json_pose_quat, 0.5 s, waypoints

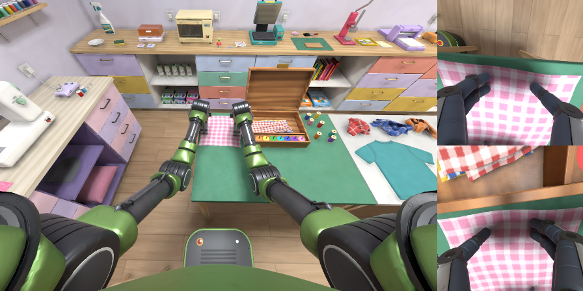R 727 -111 818, 0 0 -100, -100 7 0, 65, tips 0 -42 146, 12 40 146, -12 41 147. L 740 82 819, 0 0 -100, 100 -4 0, 66, tips 0 42 146, 12 -41 146, -12 -41 146. Base. Head 0 55. Camera 108 0 1532, 57 0 -82, 0 -100 0
{"right": {"position": [0.727, -0.111, 0.818], "rotation": [0.002, -0.684, 0.730, 0.000], "gripper": 0.065, "thumb": [0.000, -0.042, 0.146], "index": [0.012, 0.040, 0.146], "middle": [-0.012, 0.041, 0.147]}, "left": {"position": [0.740, 0.082, 0.819], "rotation": [0.000, -0.721, -0.693, -0.002], "gripper": 0.066, "thumb": [0.000, 0.042, 0.146], "index": [0.012, -0.041, 0.146], "middle": [-0.012, -0.041, 0.146]}, "base": [0.000, 0.000, 0.000], "head": [-0.002, 0.961]}

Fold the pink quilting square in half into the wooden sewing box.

{"right": {"position": [0.727, -0.111, 0.814], "gripper": 0.066, "index": [0.012, 0.041, 0.146]}, "left": {"position": [0.740, 0.082, 0.816], "rotation": [-0.001, -0.721, -0.693, -0.003], "index": [0.012, -0.041, 0.147], "middle": [-0.012, -0.041, 0.147]}, "head": [-0.002, 0.960]}
